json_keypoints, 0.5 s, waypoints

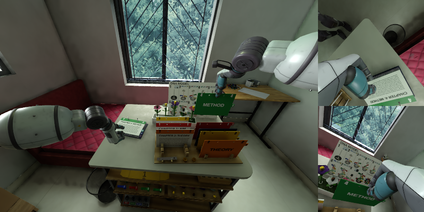R 779 -327 318, 10 -1 -100, 95 -31 10, 0, tips 21 50 153, 25 66 155, 8 56 79. L 747 239 63, 83 -26 -50, 53 8 84, 6, tips 22 -40 153, 24 -78 155, 9 -54 89. Base. Head 0 32. Camera 243 0 572, 85 0 -53, 0 -100 0
{"right": {"points": [767.8, -325.8, 437.8, 769.8, -324.4, 317.4, 788.8, -330.5, 319.3], "thumb": [21.1, 49.8, 152.8], "index": [24.9, 65.7, 154.8], "middle": [8.4, 55.5, 79.1]}, "left": {"points": [647.5, 269.2, 122.6, 753.8, 239.6, 73.9, 740.2, 237.5, 52.2], "thumb": [21.8, -39.8, 152.8], "index": [23.9, -77.6, 154.7], "middle": [9.0, -54.3, 88.6]}, "base": [0.0, 0.0, 0.000], "head": [-0.001, 0.559]}

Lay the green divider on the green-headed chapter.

{"right": {"points": [791.9, -251.9, 464.6, 775.9, -226.8, 347.9, 791.5, -239.0, 344.9], "thumb": [23.2, 62.0, 148.5], "index": [27.3, 51.8, 149.7], "middle": [8.4, 55.6, 79.0]}, "left": {"points": [654.0, 285.3, 159.0, 758.7, 230.9, 133.4, 746.8, 225.6, 110.0], "thumb": [20.9, -38.6, 153.7], "index": [23.8, -77.4, 155.0], "middle": [8.6, -53.8, 91.9]}, "head": [-0.002, 0.562]}
